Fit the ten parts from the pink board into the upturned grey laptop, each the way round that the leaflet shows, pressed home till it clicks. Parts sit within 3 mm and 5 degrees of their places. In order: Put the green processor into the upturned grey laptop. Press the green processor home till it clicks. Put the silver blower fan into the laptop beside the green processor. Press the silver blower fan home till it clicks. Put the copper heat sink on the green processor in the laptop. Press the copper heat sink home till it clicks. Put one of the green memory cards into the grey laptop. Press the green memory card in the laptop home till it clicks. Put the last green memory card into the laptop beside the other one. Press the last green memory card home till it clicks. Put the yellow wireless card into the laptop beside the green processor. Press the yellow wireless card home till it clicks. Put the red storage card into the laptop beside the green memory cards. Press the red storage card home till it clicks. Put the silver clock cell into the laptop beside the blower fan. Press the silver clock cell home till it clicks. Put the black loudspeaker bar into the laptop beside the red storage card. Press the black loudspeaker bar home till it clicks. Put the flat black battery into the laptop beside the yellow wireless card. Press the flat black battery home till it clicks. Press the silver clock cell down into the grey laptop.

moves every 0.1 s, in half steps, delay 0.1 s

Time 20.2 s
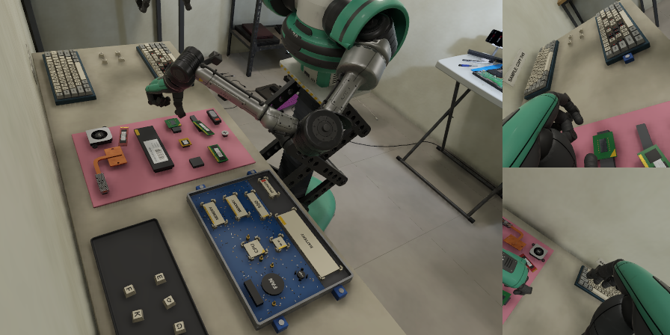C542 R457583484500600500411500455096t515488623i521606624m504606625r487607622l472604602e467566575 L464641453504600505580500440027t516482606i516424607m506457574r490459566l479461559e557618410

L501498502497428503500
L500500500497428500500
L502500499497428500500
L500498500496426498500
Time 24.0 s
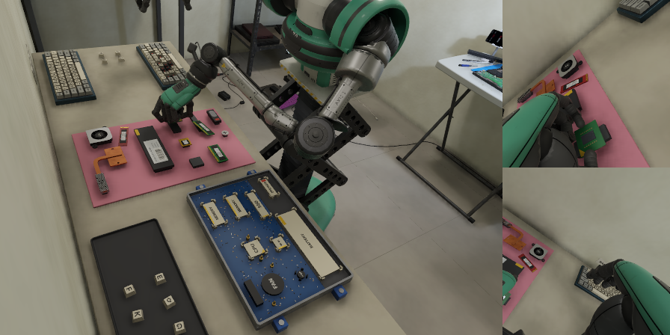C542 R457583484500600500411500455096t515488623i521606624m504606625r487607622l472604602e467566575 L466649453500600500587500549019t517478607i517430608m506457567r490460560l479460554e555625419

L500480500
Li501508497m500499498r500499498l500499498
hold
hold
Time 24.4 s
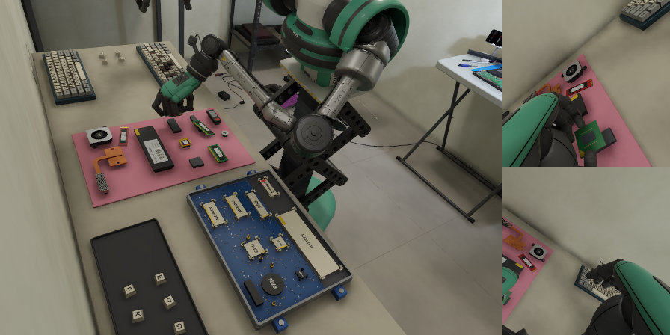C542 R457583484500600500411500455096t515488623i521606624m504606625r487607622l472604602e467566575 L466645453500600500587500549020t516478607i517431608m506456564r490459558l478459552e554625419

L500482500m500499499r499499499
L500460497
L505430490
L513416475
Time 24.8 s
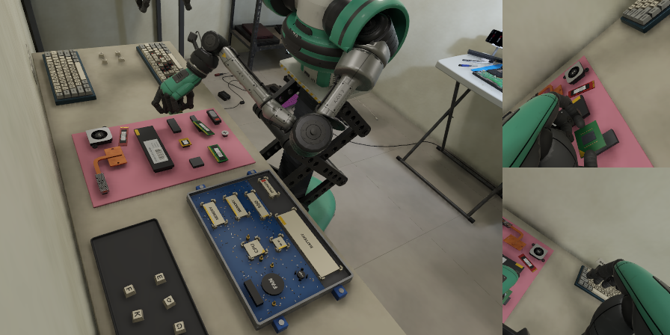C542 R457583484500600500411500455096t515488623i521606624m504606625r487607622l472604602e467566575 L466642453500600500587500549020t516478607i517431608m506455563r490458556l478458551e553624419

L531428444503500500500
L548454413e556480446
L559478395504500502500e586484438
L561492391504498502500e602486443
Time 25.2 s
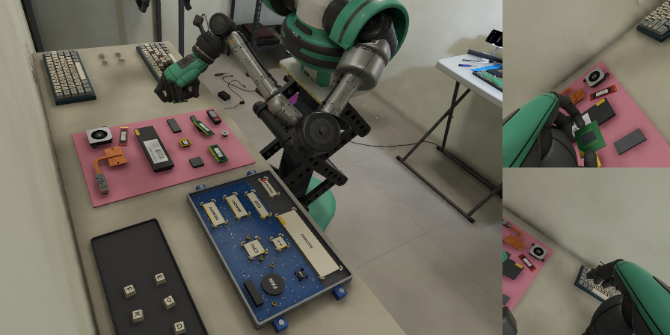C542 R457583484500600500411500455096t515488623i521606624m504606625r487607622l472604602e467566575 L473627440500600501587500549020t516478607i517431608m506455563r489458556l478458551e561618409

L561500388504498502500
L560500389504500502500
L561500391504500502500
L563500389504500502500
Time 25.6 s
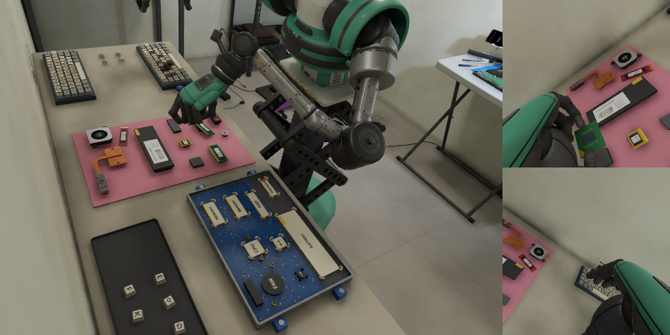C542 R457583484500600500411500455096t515488623i521606624m504606625r487607622l472604602e467566575 L484627420498600505587500550020t516478607i517431608m506455563r489458556l478458551e579616402

L563500389504500502500
L561500388504500502500
L563500389504500502500
L563500389504498502500
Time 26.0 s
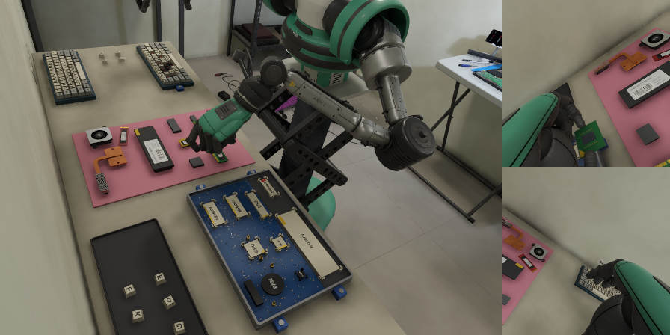C542 R457583484500600500411500455096t515488623i521606624m504606625r487607622l472604602e467566575 L497627397496600508587499550020t516478607i517431608m506455563r489458556l478458551e601606398

L563500389
L563500389503498500500
L563502389504500502500
L562508392504500502500
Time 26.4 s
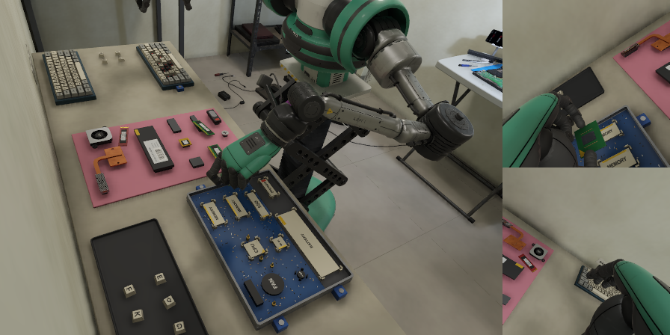C542 R457583484500600500411500455096t515488623i521606624m504606625r487607622l472604602e467566575 L509627375495599511587499550020t516478607i517431608m506455563r489458556l478458551e614598399

L556526406503500500500
L543546425
L526564454502500499500
L513570478
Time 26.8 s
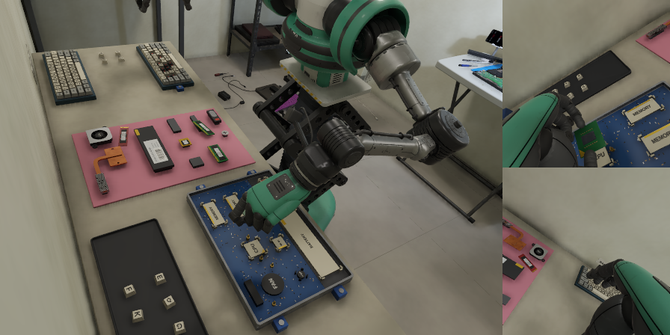C542 R457583484500600500411500455096t515488623i521606624m504606625r487607622l472604602e467566575 L521633354494599514587499550020t516478607i517431608m506455563r489458556l478458551e616605402

L505562496
L501548502
L501526502
hold
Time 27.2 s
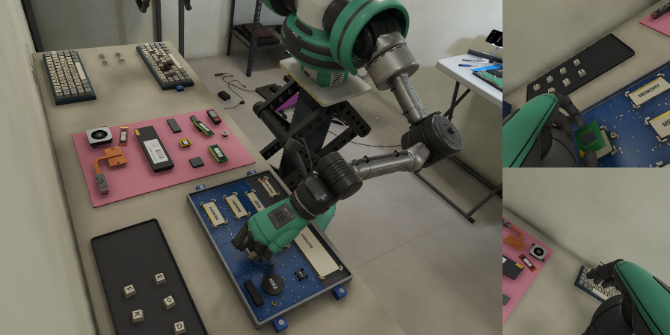C542 R457583484500600500411500455096t515488623i521606624m504606625r487607622l472604602e467566575 L522644352494599514587498550020t516478607i517431608m506455563r489458556l478458551e616608403

hold
hold
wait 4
L498508501501500502500
L500516503503500503500
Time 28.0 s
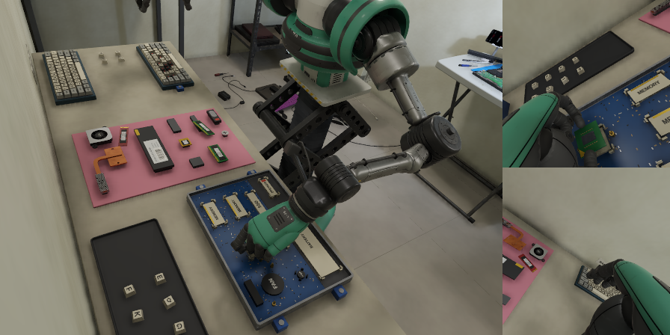C542 R457583484500600500411500455096t515488623i521606624m504606625r487607622l472604602e467566575 L522645352494599514587498550020t516478607i517431608m506455563r489458556l478458551e616608404

L500520503
L501516502
L501514502
L501512502
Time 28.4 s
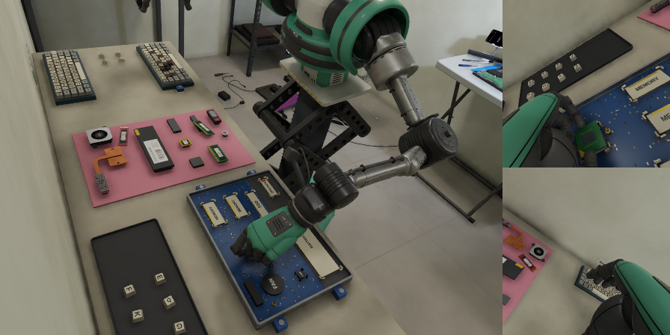C542 R457583484500600500411500455096t515488623i521606624m504606625r487607622l472604602e467566575 L522649353493599515587499550020t516478607i517431608m506455563r489458556l478458551e616610405

hold
hold
hold
L500500500t500497499i501504499
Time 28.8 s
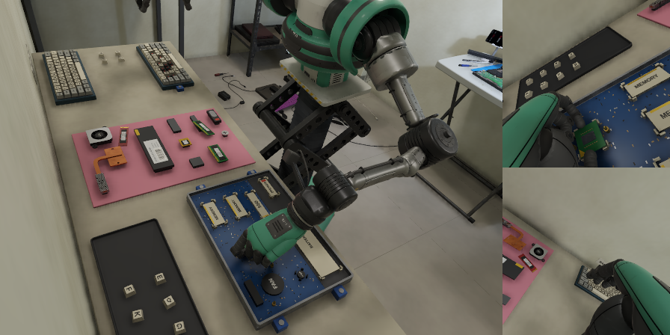C542 R457583484500600500411500455096t515488623i521606624m504606625r487607622l472604602e467566575 L522650353493599515587499550020t516478607i517431608m506455563r489458556l478458551e616611405

Lt500500499i500501500
Lt500501500i500499500
Lt500502500i500498500
Lt500503500i500497500
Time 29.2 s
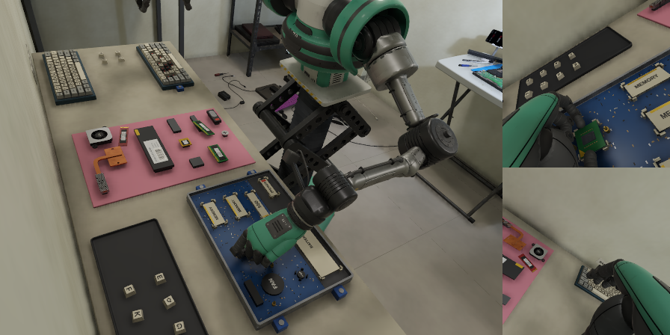C542 R457583484500600500411500455096t515488623i521606624m504606625r487607622l472604602e467566575 L522650353493599515587499550021t516479607i517430608m506455563r489458556l478458551e616611405

Lt500501500i500497500m500501502r500501502l500501501
Lm500501506l501502503
Lm500502507r500501506l501503504
L500498500m500501507r500501504l501501505
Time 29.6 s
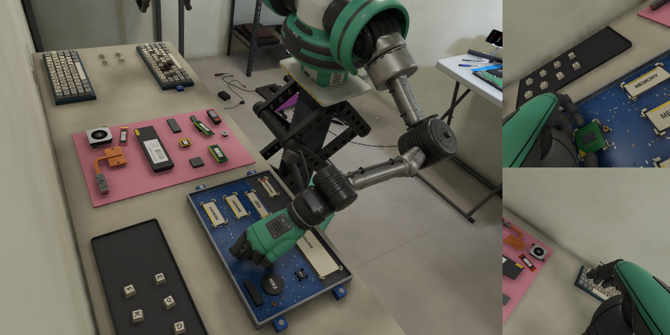C542 R457583484500600500411500455096t515488623i521606624m504606625r487607622l472604602e467566575 L522650353493599515587499550024t516480607i517427608m506456567r490459559l478460553e616611405

L500494500m500500505
L500492500r500500502l500500503
L500492500m500500502r500500502
L500494503490500498500t501494499i500506499r500500504l500500502
